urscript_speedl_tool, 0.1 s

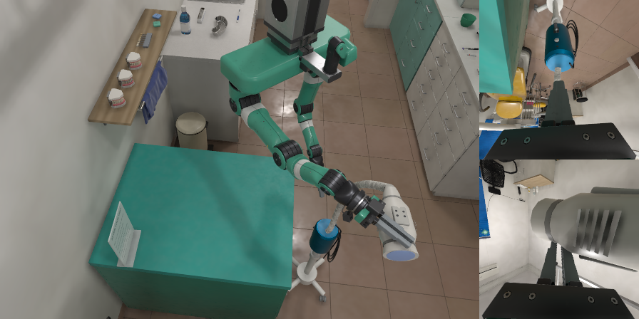R 456 865 399, 73 12 -67, 68 -1 74, 9. L 461 1593 992, 23 79 -58, 93 0 36, 0. Base. Camera 2534, 1 79 61, 100 -2 0

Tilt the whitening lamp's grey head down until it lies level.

speedl(in_tool([0.004, 0.003, 0.002, 0.00, 0.00, 0.00]), a=5) # right
rq_move(225) # right
speedl(in_tool([0.000, 0.000, 0.000, 0.00, 0.00, 0.00]), a=5) # left
rq_move(255) # left
set_base([0.000, 0.000, 0.00])
